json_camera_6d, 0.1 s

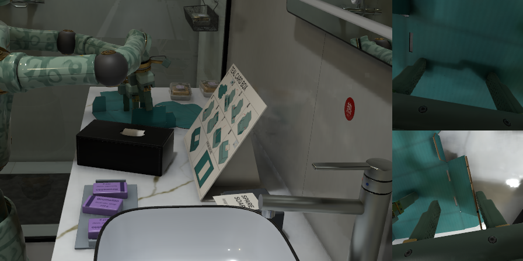R -168 -92 1699, 7 87 49, 40 43 -81, 57. L -241 -66 1888, -5 93 37, 42 35 -84, 95. Base. Camera 658, 5 -93 -37
{"right": {"position": [-0.168, -0.092, 1.699], "rotation": [0.916, -0.249, 0.315, 0.397, 0.431, -0.810], "gripper": 0.057}, "left": {"position": [-0.241, -0.066, 1.888], "rotation": [0.907, -0.118, 0.405, 0.419, 0.354, -0.836], "gripper": 0.095}, "base": [0.000, 0.000, 0.000]}

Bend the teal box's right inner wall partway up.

{"right": {"position": [-0.176, -0.107, 1.717], "rotation": [0.911, -0.223, 0.346, 0.410, 0.426, -0.806], "gripper": 0.051}, "left": {"position": [-0.243, -0.055, 1.893], "rotation": [0.907, -0.110, 0.407, 0.417, 0.363, -0.833], "gripper": 0.096}, "base": [0.000, 0.000, -0.001]}
